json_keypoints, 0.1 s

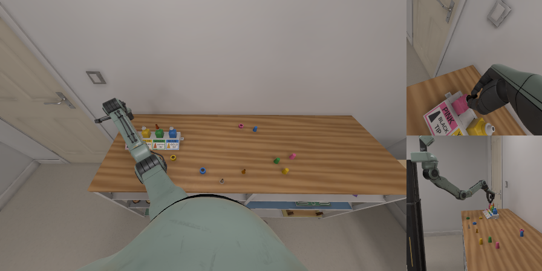R 663 527 134, 0 0 -100, 87 49 0, 1, tips 20 44 149, 21 74 150, 8 54 76, -13 51 67. Base. Head 5 50. Camera 106 6 758, 64 5 -77, 8 -100 0
{"arm": {"points": [662.5, 527.5, 254.4, 653.7, 522.2, 134.4, 672.0, 532.4, 134.4], "thumb": [19.6, 43.9, 148.5], "index": [20.9, 74.2, 149.7], "middle": [8.3, 53.7, 76.1], "ring": [-13.4, 51.3, 67.2]}, "base": [0.0, 0.0, 0.000], "head": [0.080, 0.879]}

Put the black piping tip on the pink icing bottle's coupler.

{"arm": {"points": [662.6, 527.6, 254.4, 653.9, 522.3, 134.4, 672.0, 532.4, 134.4], "thumb": [19.5, 42.9, 148.5], "index": [21.0, 74.2, 148.7], "middle": [8.3, 53.7, 75.9], "ring": [-13.3, 50.5, 67.7]}, "head": [0.082, 0.880]}
